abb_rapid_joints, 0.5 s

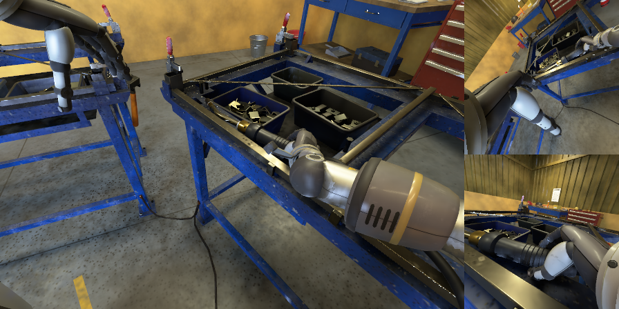R joints 104 17 -95 90 0 -59 127, 789 94 142, 47 50 -73, 88 -27 38, 33, tips 13 9 105, 18 56 106, 3 52 106, -10 51 102, -23 75 91. L joints 68 76 11 137 87 -106 45, 505 319 382, 0 0 -100, -100 0 0, 81, tips 13 10 103, 18 -89 104, 3 -90 105, -11 -90 102, -24 -88 86. Torso joints 126. Camera 314 34 521, 68 31 -67, 41 -91 0
T_ROB_R: MoveAbsJ [103.7,16.7,-94.9,89.6,0.0,-59.0,127.0], vmax, fine, tool0;
T_ROB_R: g_MoveTo 32.6;
T_ROB_R: Set_thumb [12.8,8.9,104.6];
T_ROB_R: Set_index [17.5,56.2,105.8];
T_ROB_R: Set_middle [3.5,52.0,106.0];
T_ROB_R: Set_ring [-10.3,50.6,102.4];
T_ROB_R: Set_little [-23.2,75.3,91.3];
T_ROB_L: MoveAbsJ [67.7,76.2,10.6,136.9,86.8,-106.0,45.0], vmax, fine, tool0;
T_ROB_L: g_MoveTo 80.6;
T_ROB_L: Set_thumb [12.6,10.3,103.3];
T_ROB_L: Set_index [17.7,-89.0,104.3];
T_ROB_L: Set_middle [3.4,-89.5,105.3];
T_ROB_L: Set_ring [-10.6,-90.1,102.1];
T_ROB_L: Set_little [-23.6,-87.9,85.7];
Set_torso [125.6];

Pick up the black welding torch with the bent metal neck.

T_ROB_R: MoveAbsJ [103.7,16.6,-95.0,89.7,-0.4,-59.1,127.0], vmax, fine, tool0;
T_ROB_R: g_MoveTo 12.4;
T_ROB_R: Set_thumb [14.7,42.2,96.0];
T_ROB_R: Set_index [16.8,36.5,99.2];
T_ROB_R: Set_middle [3.8,43.1,101.5];
T_ROB_R: Set_ring [-10.3,46.4,102.3];
T_ROB_R: Set_little [-23.2,73.3,92.3];
T_ROB_L: MoveAbsJ [67.7,76.2,10.6,137.0,86.8,-106.0,45.1], vmax, fine, tool0;
